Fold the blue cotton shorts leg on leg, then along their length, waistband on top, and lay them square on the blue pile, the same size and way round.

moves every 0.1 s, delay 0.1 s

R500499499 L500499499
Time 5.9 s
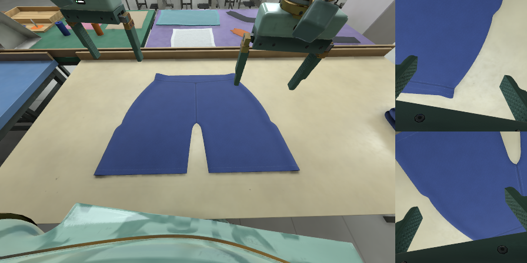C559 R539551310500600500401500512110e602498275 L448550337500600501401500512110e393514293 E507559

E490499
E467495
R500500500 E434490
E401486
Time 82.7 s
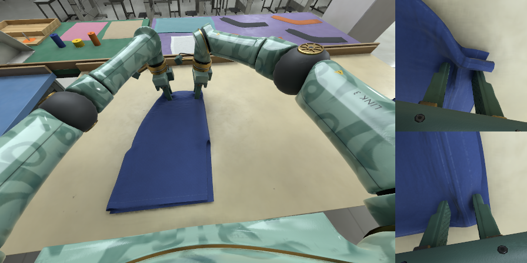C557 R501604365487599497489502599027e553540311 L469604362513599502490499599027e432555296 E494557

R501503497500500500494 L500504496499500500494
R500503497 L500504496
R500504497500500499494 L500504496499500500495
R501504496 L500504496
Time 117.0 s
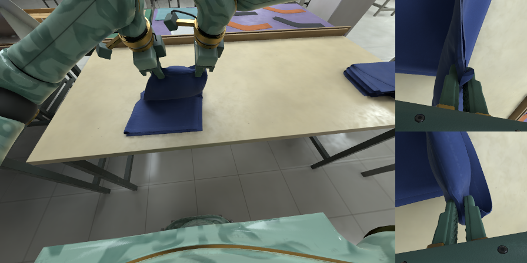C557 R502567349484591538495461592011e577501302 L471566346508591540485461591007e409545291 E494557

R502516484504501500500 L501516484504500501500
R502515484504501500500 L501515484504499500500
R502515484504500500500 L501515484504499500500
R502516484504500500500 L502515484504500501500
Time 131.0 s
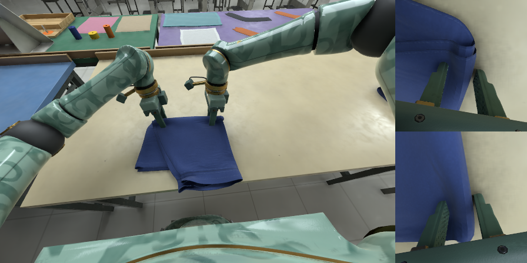C557 R515604328497598481489518598034e574518308 L468603325516597483493518598035e409566285 E494557

R501502496497500500500 L501503496497500500500
R501502496497499499494 L500503496497500500495
R501503496497499499500 L501502496496501500500
R500502497496500500496 L500502497496501499495
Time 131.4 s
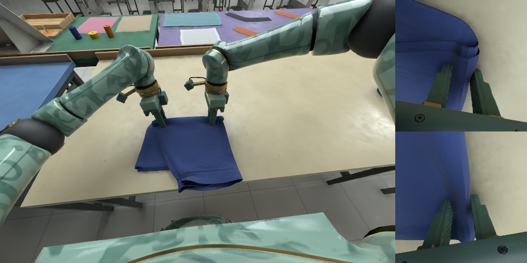C557 R515604327498597478489522597025e574519308 L468603324516597479493522597025e409565286 E494557

R501503497495500500500 L501503496496500499500
R501503497495500499495 L500502496495500500495
R501503496495500499500 L500503495494501500500
R501502496494500499494 L500502496493501499494
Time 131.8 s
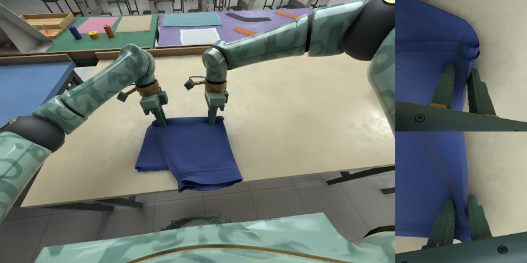C557 R515604326498596471489529595019e573520309 L468603323516595473494528596018e410564287 E494557

R501502495492499499500 L500503495492501499500
R500502496491499499494 L500502496491501500494
R500503496490500499500 L500502496490502500500
R500502497491500499494 L500502497491502499494
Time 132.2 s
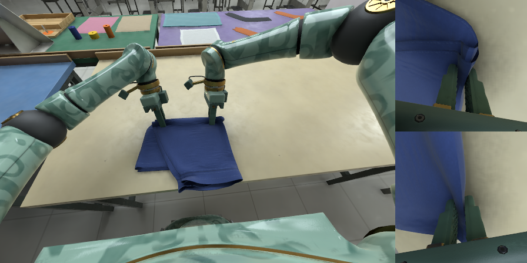C557 R515603325500592460489540591011e570523310 L468603322517591461496540592012e412562289 E494557

R501502497494499499494
R500503497498500500495 L500503498498500500495
R500503497499500500495 L500503498499500500495
R500502498 L500503499500500500495
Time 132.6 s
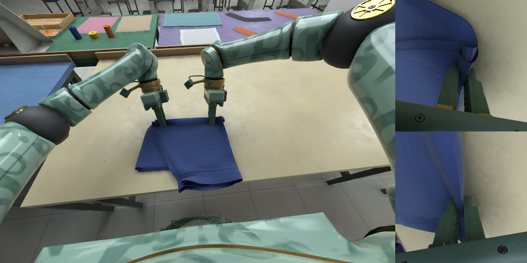C557 R515603325500589454489546588009e567525310 L468603322517588455498546589009e414560290 E494557

L499503499
hold
R500503498
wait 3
R501498496501500500500 L500499497501500501500
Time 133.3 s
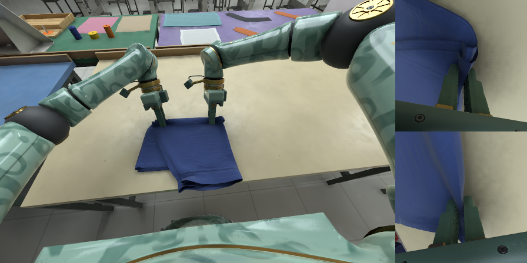C557 R515603325500589454489546588009e567525310 L468603322518588455498546589009e414560290 E494557

R501493495 L500494495502500501500
R501489494502500500500 L500490493503500501500
R501486494503500501500 L500488493503500500500
R501483493503500501500 L500485492503500500500
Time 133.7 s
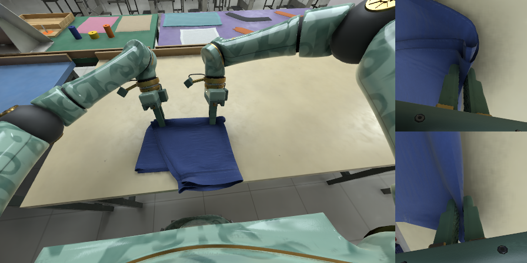C557 R516600323500590456489543589008e569522309 L468600320517589458497543590008e412559289 E494557

R501482492503500500500 L501483491503499501500
R501481492504500500500 L501481491504499501500
R501480492504500500500 L500481491504500500500
R501481492504500500500 L500481492504500500500
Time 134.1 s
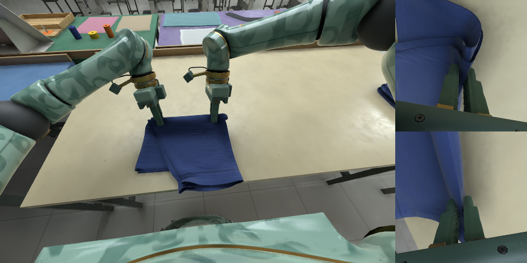C557 R516592320499592462489538592008e574516307 L469592317516592464496537593008e408555289 E494557

R501482492505500500500 L501482492504499501500
R502483492505500501500 L501483492504499501500
R502484492504500501500 L501485493504499500500
R501487493503500500500 L500487494503500500500
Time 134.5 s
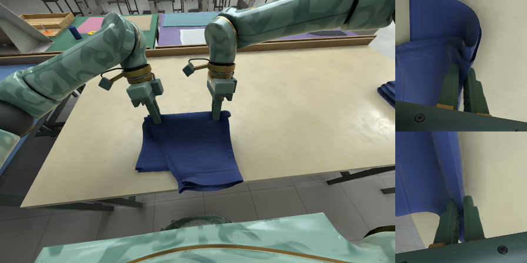C557 R516584317498595469488531594008e578509305 L469584313516594471495530595008e404550288 E494557

R500490495503500500500 L499489495502500501500e497496500
R501494497 L500494497e499499500
L500498499501500500500
hold
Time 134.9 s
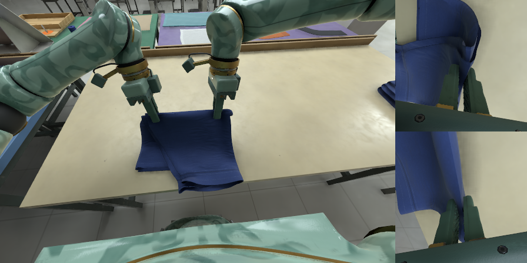C557 R516581315498596472488527595008e581506303 L469581312516595474494528596008e403548288 E494557

hold
hold
R500495498501501500500 L500495498501500501500
R500490496503501500500 L500489496503499501500
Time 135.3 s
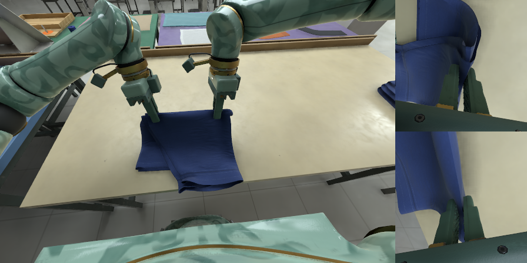C557 R516580315498596472489528595008e581506303 L469581312516595474494527596008e402548287 E494557

R501486494504500500500 L501486494504499500500
R501485494505500500500 L501485493504499500500
R501484494505500500500 L500483493505499501500
R501481492505500500500 L501482492505500501500
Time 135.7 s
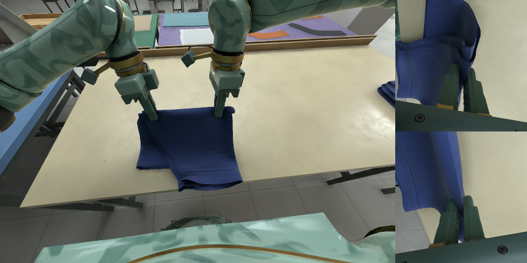C557 R516575313497598479489521597008e583502300 L470574309516597480493521598008e401544287 E494557

R501480491505501500500e504483489 L501480491505500500500
R501479491506501500500 L501479490506499500500
R501478490506500500500 L501478489506499501500
R502477489506500500500 L501477489506499501500
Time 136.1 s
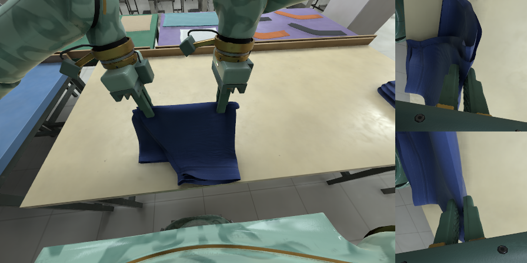C557 R517566309497599487490513599008e585495296 L470566305515598489492512599008e399537286 E494557

R502477488507501501500 L501476488506499501500e498483498
R501476487507501501500 L501476487506499501500
R501476487506500500500 L502476486506499501500
R502476486506500500500 L501476486506499500500
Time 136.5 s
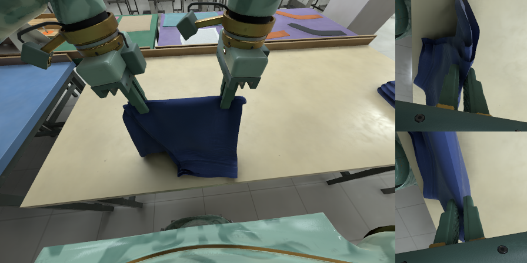C557 R517555304495600497491502600008e588489290 L471555300514599499490502599008e398529285 E494557

R502476486506500500500 L501476486506499500500
R502476486506500500500 L501476486506499501500
R502476488505500501500e507496492 L501476488505499501500
R502476489505501501500e507501496 L501476490505499501500
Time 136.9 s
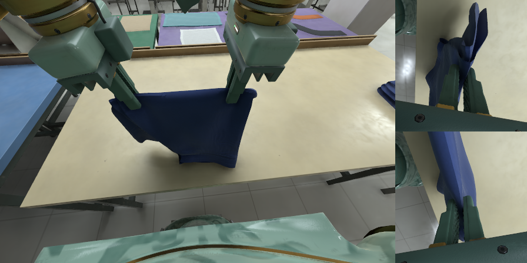C557 R518545298495600507490493599008e591483283 L471545294513599509488493599008e397519283 E494557

R502477491505501500500e504500497 L501477491505500501500
R501477492504500500500e502499498 L500478491504500501500
R500478492504500500500e501500499 L500478492504499500500
R501480493504500500500e500500500 L500479494503499500500
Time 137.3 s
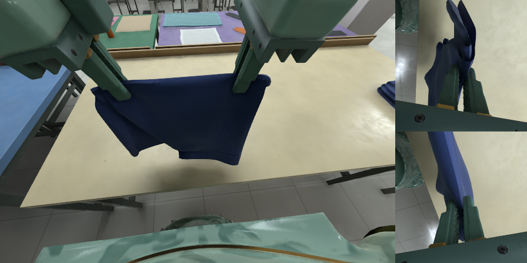C557 R518535294494599513491486599008e593483282 L472535290513598515488486598008e398509280 E494557

R501482495503500500500e500500500 L500481495503500501500e500479489
R501483495502500500500e499500501 L500483495503500501500e498474482
R501485495502501500500e499500501 L500485495502499500500e496472477
R501487497502501500500e499499499 L500487497502499500500e496473477
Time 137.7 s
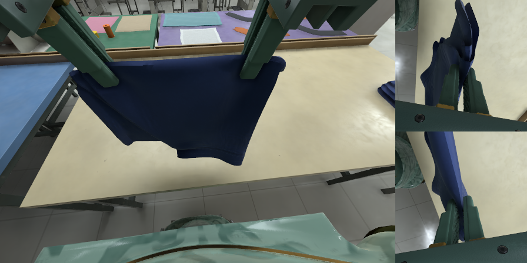C557 R518527292493598517491482598008e593483282 L472527288512597519487482598008e398499275 E494557

R501492498e499499499 L500492499e498484485
Le499494494
L499500500
hold
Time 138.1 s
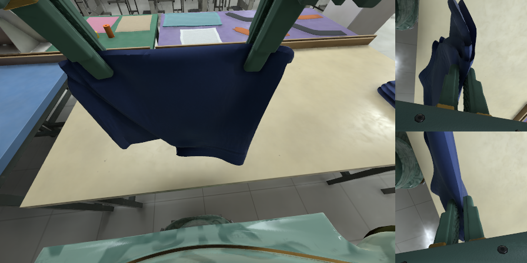C557 R518524291493598519492481598008e593483282 L472524288512597521487481597008e397492268 E494557

hold
hold
hold
hold
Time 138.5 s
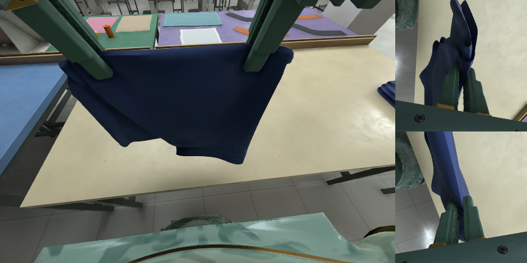C557 R518525291493598519492481598008e593483282 L472524288512597521487481597008e397492268 E494557

hold
hold
hold
hold
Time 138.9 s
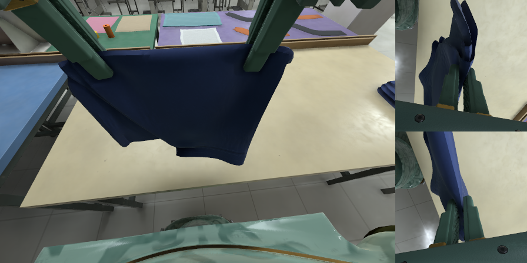C557 R518525291493598519492481598008e593483282 L472524288512597521487481597008e397492268 E494557

hold
hold
hold
hold
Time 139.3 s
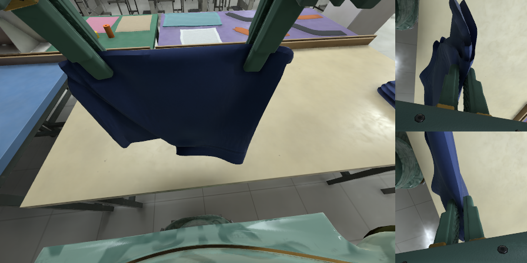C557 R518525291493598519492481598008e593483282 L472524288512597521487481597008e397492268 E494557

hold
hold
hold
hold
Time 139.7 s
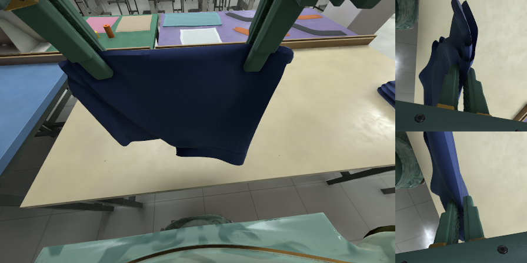C557 R518525291493598519492481598008e593483282 L472524288512597521487481597008e397492268 E494557

B500498500
B500494500
B500490500
B501487500
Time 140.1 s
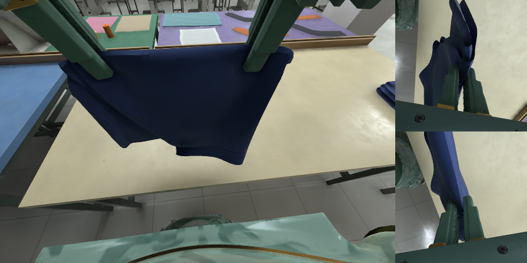C557 R518525291494598519492481598008e593483282 L472524288512597521487481597008e397492268 E494557

B501483500
B500479500
B500476500
B500473500
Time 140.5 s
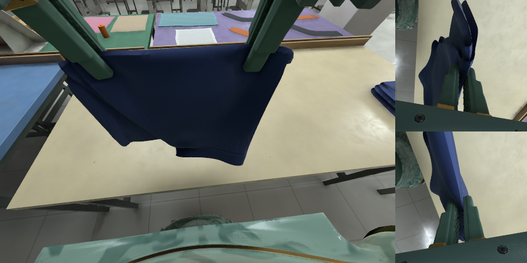C557 R518525291494598519492481598008e592483281 L472524288512597521487481597008e396492268 E494557

B500469500
B500466500
B500463500
B500459500
